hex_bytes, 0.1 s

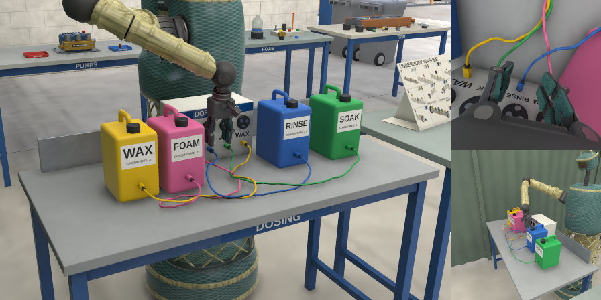R -18 609 1720, -7 99 13, -87 0 -49, 55. Base. Camera 719, 0 35 94, 100 -1 0

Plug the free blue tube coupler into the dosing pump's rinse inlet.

8947FE7147ED80B804811800800800
